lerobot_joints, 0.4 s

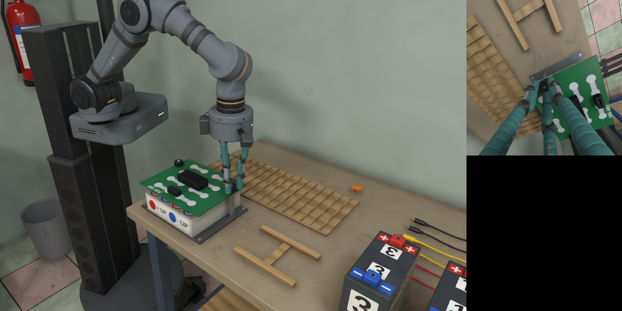R joints 65 -60 36 87 -19 67 160, 536 -179 94, 0 0 -100, -6 -100 0, 23. Torso joints 750. Base. Camera 816 -867 563, -33 82 -46, 93 37 0
{"j1.pos": 65.0, "j2.pos": -59.9, "j3.pos": 35.5, "j4.pos": 87.0, "j5.pos": -18.5, "j6.pos": 67.3, "j7.pos": 160.3, "grip.pos": 18, "t1.pos": 750.4, "forward.pos": 0.0, "left.pos": 0.0, "turn_left.pos": 0.0}

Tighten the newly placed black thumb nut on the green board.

{"j1.pos": 64.8, "j2.pos": -59.7, "j3.pos": 35.5, "j4.pos": 87.2, "j5.pos": -18.5, "j6.pos": 67.2, "j7.pos": 151.3, "grip.pos": 26, "t1.pos": 750.4, "forward.pos": 0.0, "left.pos": 0.1, "turn_left.pos": 0.0}
